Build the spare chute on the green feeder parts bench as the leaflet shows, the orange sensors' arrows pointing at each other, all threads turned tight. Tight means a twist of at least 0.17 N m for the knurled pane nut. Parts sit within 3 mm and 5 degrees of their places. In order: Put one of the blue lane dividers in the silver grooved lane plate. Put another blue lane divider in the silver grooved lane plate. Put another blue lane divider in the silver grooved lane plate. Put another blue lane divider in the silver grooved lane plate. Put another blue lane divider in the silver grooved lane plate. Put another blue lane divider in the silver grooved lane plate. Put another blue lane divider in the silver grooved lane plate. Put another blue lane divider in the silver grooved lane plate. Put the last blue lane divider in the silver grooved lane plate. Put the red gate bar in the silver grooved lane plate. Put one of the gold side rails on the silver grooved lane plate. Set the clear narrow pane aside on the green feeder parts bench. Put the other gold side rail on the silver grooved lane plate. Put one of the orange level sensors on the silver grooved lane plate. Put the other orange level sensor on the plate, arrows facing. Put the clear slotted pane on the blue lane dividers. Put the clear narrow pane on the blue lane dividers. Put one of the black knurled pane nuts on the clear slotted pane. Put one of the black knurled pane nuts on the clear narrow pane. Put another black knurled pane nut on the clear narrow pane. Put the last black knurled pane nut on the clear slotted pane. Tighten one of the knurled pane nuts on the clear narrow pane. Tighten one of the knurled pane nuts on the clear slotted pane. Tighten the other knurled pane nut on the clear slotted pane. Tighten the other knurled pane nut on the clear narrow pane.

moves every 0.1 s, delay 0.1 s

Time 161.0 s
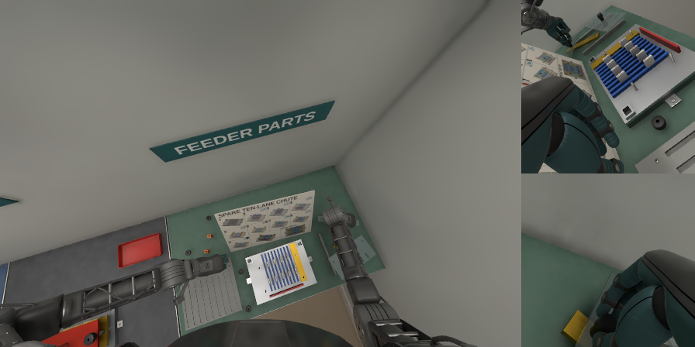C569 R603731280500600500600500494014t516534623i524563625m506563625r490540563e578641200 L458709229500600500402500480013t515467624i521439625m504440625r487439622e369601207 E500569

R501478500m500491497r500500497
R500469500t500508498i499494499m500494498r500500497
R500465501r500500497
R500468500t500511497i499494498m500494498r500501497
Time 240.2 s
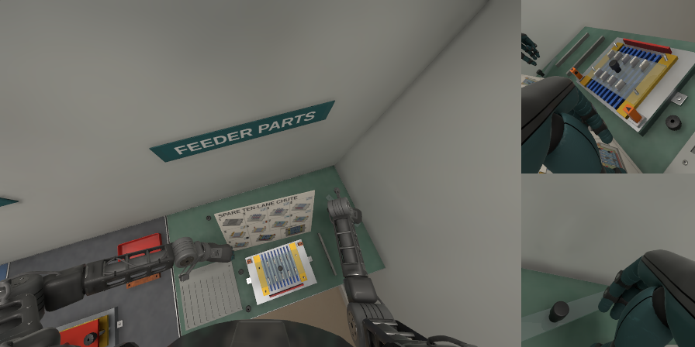C569 R608720287500600501596500473035t515522624i523571625m507572625r490540566e574642209 L465708239500600500400500506018t515476624i515430626m507456574r490460566e373606221 E500569

R505518503
R501507502
hold
hold
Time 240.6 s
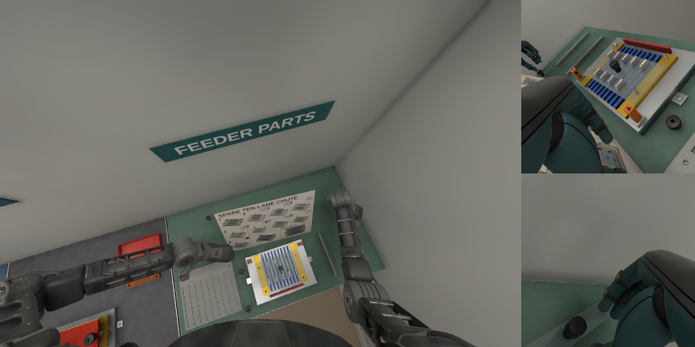C569 R610726289500600500595500468035t515522624i523571625m507572625r490540566e574642214 L465708239500600500400500506018t515476624i515430626m507456574r490460566e373606221 E500569

R503504506
R505508512501499500500
R505511513
R503514509
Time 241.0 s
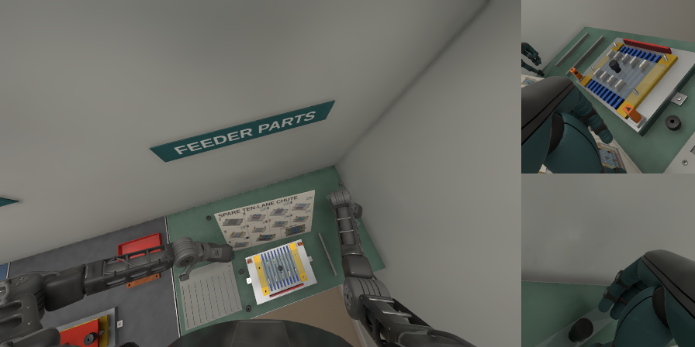C569 R611728293500600501595500469035t515522624i523571625m507572625r490540566e574641219 L465708239500600500400500506018t515476624i515430626m507456574r490460566e373606221 E500569

R501515504
R500512502500499500500
R500507500
R500503499
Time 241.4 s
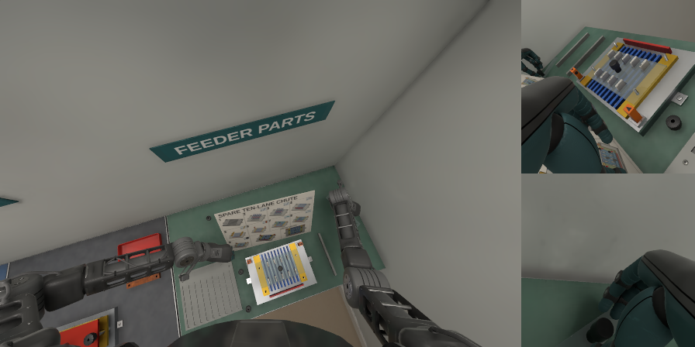C569 R612734294500600500595500469035t515522624i523571625m507572625r490540566e575640223 L465708239500600500400500506018t515476624i515430626m507456574r490460566e373606221 E500569

hold
hold
Rt500511500i500488500m500489500
hold
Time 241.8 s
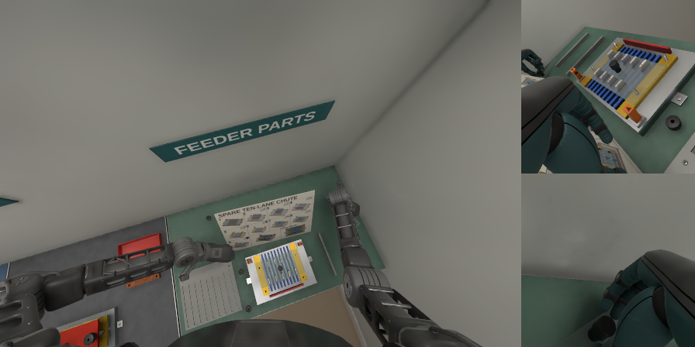C569 R612734294500600501595500469029t515525624i524568626m507569625r490540566e575640223 L465708239500600500400500506018t515476624i515430626m507456574r490460566e373606221 E500569

Rt500511500i500494500m500489500
Rt500499500i500498500
Rt500505498i499495499m499498499r500500499
Rt501511496i499492497m499497497r500500497
